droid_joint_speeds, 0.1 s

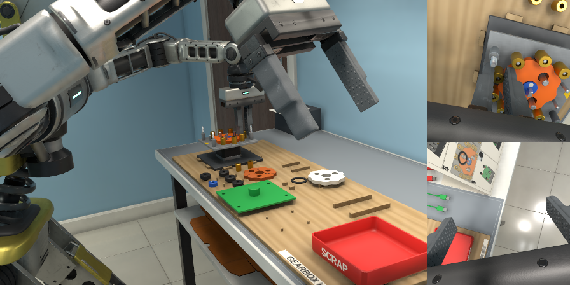R joints 126 70 -96 88 -110 102 -123, 470 -514 289, 37 -41 -83, -74 -67 0, 110. L joints 103 45 -102 92 99 -88 -27, 483 224 86, 0 1 -100, -96 -28 0, 13. Torso joints 303. Base. Camera 328 -906 378, 6 96 -27, 99 -9 -8

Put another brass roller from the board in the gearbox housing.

[0.00, 0.00, 0.00, 0.00, 0.00, 0.00, 0.00, 0.00, 0.00, 0.00, 0.00, 0.00, 0.00, 0.00, 0.00, 0.78, 0.000, 0.000, 0.000, 0.00]
